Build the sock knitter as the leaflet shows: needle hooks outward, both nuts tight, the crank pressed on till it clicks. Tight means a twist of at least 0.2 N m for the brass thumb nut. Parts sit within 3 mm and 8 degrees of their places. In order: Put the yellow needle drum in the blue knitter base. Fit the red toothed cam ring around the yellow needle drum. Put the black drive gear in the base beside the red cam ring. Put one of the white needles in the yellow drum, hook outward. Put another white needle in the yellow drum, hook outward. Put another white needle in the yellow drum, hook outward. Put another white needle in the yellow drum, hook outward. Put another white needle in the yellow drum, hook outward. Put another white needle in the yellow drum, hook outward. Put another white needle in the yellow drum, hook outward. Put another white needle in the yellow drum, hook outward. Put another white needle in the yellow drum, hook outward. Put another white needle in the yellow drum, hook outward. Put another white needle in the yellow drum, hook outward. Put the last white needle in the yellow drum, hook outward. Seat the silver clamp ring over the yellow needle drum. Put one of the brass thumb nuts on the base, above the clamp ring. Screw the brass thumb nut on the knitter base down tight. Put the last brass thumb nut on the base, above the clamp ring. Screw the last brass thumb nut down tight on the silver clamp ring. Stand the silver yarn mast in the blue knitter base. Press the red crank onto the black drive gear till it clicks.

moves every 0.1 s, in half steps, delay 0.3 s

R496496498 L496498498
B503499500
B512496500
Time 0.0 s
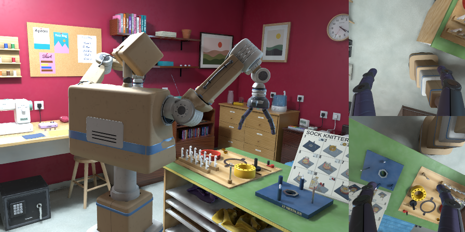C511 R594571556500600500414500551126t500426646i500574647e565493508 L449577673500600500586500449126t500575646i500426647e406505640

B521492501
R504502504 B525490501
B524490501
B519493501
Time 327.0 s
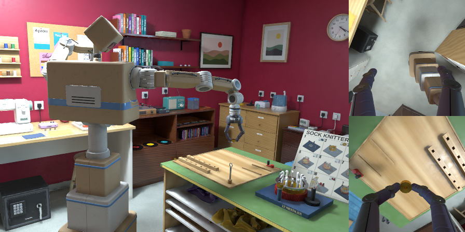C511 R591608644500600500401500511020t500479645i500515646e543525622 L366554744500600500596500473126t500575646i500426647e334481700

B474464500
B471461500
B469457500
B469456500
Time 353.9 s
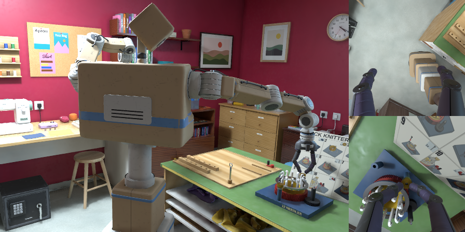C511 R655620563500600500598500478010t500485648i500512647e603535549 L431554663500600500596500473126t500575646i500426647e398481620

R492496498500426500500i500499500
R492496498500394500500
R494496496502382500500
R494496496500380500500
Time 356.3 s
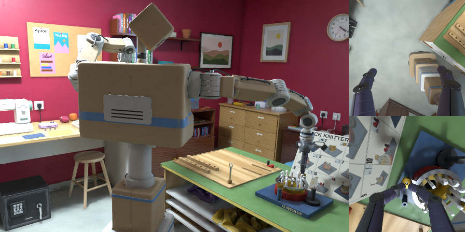C511 R655620563500600500469500405004t500489646i500510647e607528541 L431554663500600500596500473126t500575646i500426647e398481620

R496502498500574500500
R496502498500608500500
R496502498500620500500i500501500
R496502498500622500500
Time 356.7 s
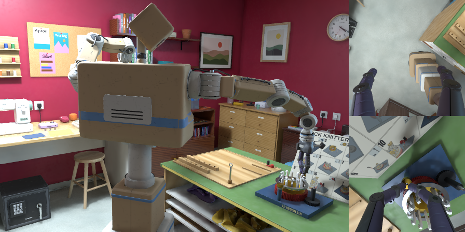C511 R654621563500600500492500400003t500490646i500510647e607530542 L431554663500600500596500473126t500575646i500426647e398481620

R494500498500620500500t500499501
R494500498500620500500
R494500496500622500500t500498501i500501501e496508508
R492500496500622500500
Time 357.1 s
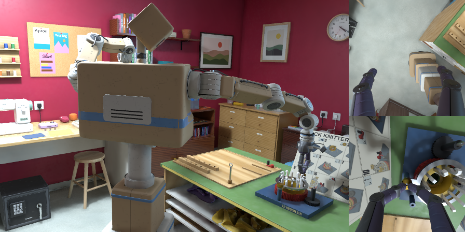C511 R655621563500600500414500448003t500491645i500510646e603536548 L431554663500600500596500473126t500575646i500426647e399481620

R492500494500620500500t500497501
R494502496500620502500i500502501
R492502496500618502500e504496494
R492502496500620502500
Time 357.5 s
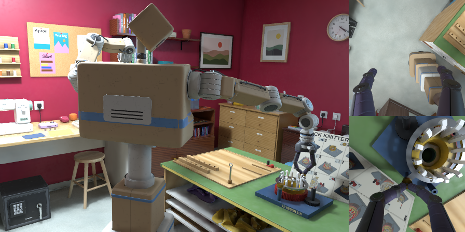C511 R655621564501600501407500536002t500490646i500509646e602537550 L431554663500600500596500473126t500575646i500426647e399481620

R492502496500620502500t500497501i500503501e500502500
R492502496500620500500t500497502e498504502
R492502496500620500500e500502500
R492500496500620502500
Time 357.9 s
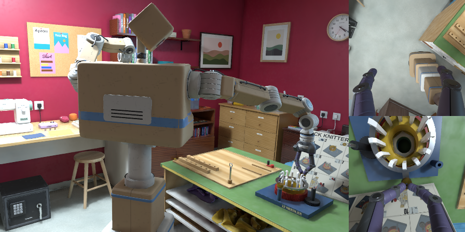C511 R655622564500600500469500595003t500490645i500509646e603537550 L431554663500600500596500473126t500575646i500426647e398481620

R492502498502620502500t500496502i500503502e500504502
R492502498500622500500t500495502e498504502
R492502498500622500500e498504502
R492502498500620500500t500495502e496506504
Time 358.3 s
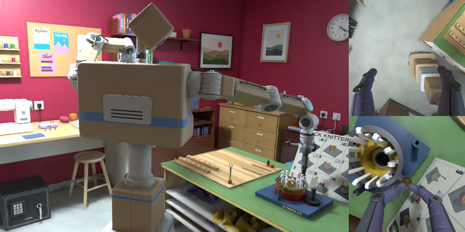C511 R655621563500600500555500584003t500491646i500510646e603537549 L431554663500600500596500473126t500575646i500426647e398481620

R494502498502622500500e498504500
R494498498502596500500t500495502
R494490498500546500500e504492498
R494486498
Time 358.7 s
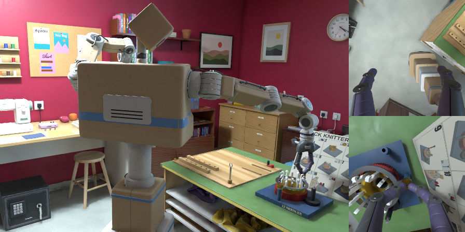C511 R655621563500600500600500510004t500490646i500510647e602537550 L431554663500600500596500473126t500575646i500426647e399481620

R494488496500502500500t500502499i500500499
R492492498t500503499i500498499
Rt500504499
Rt500502499
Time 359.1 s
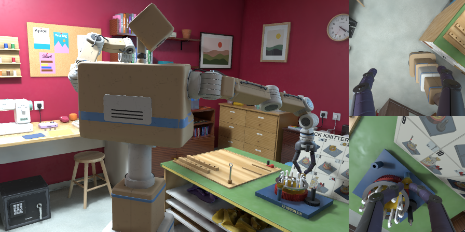C511 R655620563500600500598500478010t500486648i500512648e603535549 L431554663500600500596500473126t500575646i500426647e398481620

hold
R494496498500474500500
R496498498500428500500
R496498498500396500500
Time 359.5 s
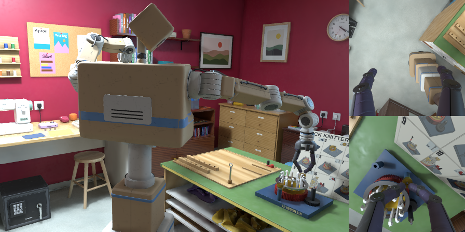C511 R655620563500600500598500478005t500489646i500510647e603535549 L431554663500600500596500473126t500575646i500426647e398481620

R494496498500384500500
R492496498502380500500
R494496496502384500500
R494496496500384498500
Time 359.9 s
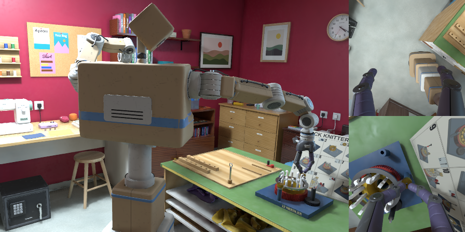C511 R655620564500600500588500547004t500489646i500510647e605532545 L431554663500600500596500473126t500575646i500426647e398481620

R494496498500384498500e502498500
R496496498500382500500
R494496498500380500500e498504508
R494494498500382500500
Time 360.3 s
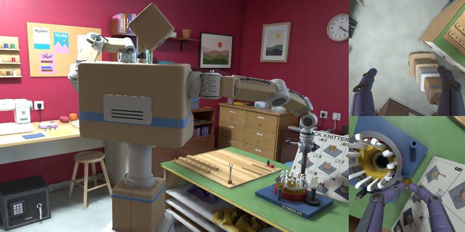C511 R655620563500600500531500595004t500489646i500510647e607529541 L431554663500600500596500473126t500575646i500426647e398481620

R494496496500380500500e498504508
R496496500500382498500e498508510
R496496498500382498500
R496496496500382500500e496504508
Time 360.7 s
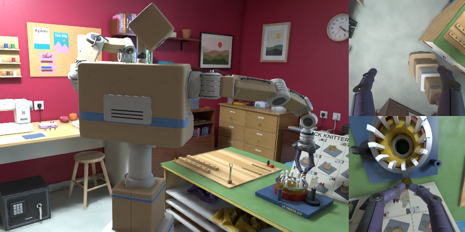C511 R654620563500600500436500577004t500489646i500510647e607529542 L431554663500600500596500473126t500575646i500426647e398481620

R494496498500382500500e496508510
R494496500500382498500
R496496498500382498500e498502504
R496496496500384500500e495508512
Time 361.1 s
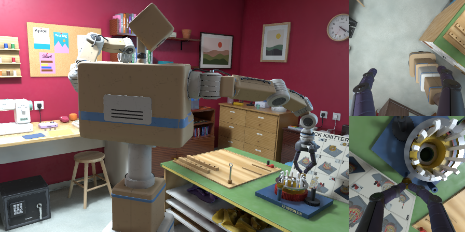C511 R655621563500600500400500497004t500489646i500510647e607529542 L431554663500600500596500473126t500575646i500426647e398481620

R494496498500380500500e496506510
R494496500500382500500e498502508
R496496498500384498500e500504506
R496498498500412498500
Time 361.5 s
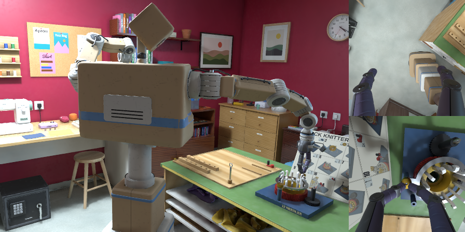C511 R654621563500600500440500420004t500489646i500510647e607529542 L431554663500600500596500473126t500575646i500426647e398481620

R496504496500454500500
R496506498500514500500
R496502498500574500500
R494502498500610500500
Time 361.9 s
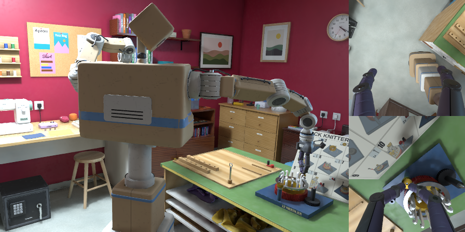C511 R655621563500600500499500400004t500489646i500510647e607529542 L431554663500600500596500473126t500575646i500426647e398481620

R494502498500620500500
R494500498500620500500
R494500498500622500500t500502499
R494500498500622500500
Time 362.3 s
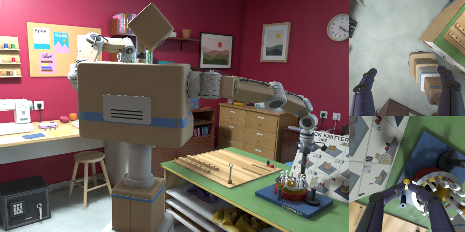C511 R655622563500600500436500423005t500488646i500509646e605533545 L431554663500600500596500473126t500575646i500426647e399481620

R494500498500620500500i500502501e491512512
R494500498500622500500t500503499
R494500498500622500500e498504502
R494500498500620500500
